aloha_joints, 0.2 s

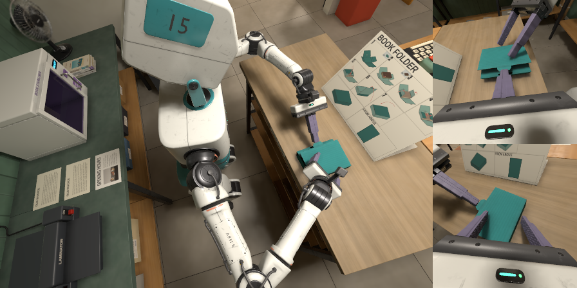R joints 59 73 -65 120 -99 42 19, 510 -199 953, 52 53 -67, 51 -82 -25, 95. L joints 76 30 -81 97 -88 45 -18, 500 -83 962, 15 -75 -64, -98 -20 0, 0. Torso joints 352. Base. Camera 155 -404 1746, -8 43 -90, 98 -11 -14
[1.327, 0.517, -1.405, 1.694, -1.537, 0.790, -0.307, 0.00, 1.034, 1.272, -1.131, 2.087, -1.731, 0.741, 0.332, 0.74, 0.352, 0.000, 0.000, 0.000]

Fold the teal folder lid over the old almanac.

[1.329, 0.512, -1.405, 1.689, -1.537, 0.791, -0.306, 0.00, 1.032, 1.273, -1.131, 2.087, -1.729, 0.739, 0.326, 0.74, 0.352, 0.000, 0.000, 0.000]
